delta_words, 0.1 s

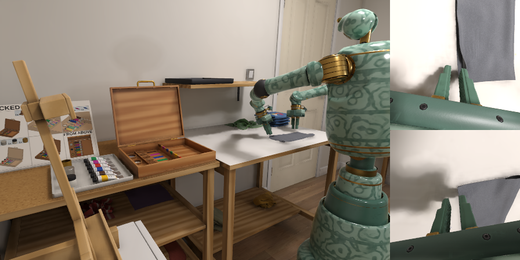R 692 362 1613, -7 96 -27, 62 -17 -77, 16. L 472 365 1476, 41 91 -1, 31 -15 -94, 16. Base. Camera 397, 0 23 97, 100 0 0

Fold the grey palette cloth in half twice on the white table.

R right 1 up 21 near 3 tipaway 4 tipleft 3 L right 2 up 20 near 3 tipaway 4 tipleft 2 B500500500
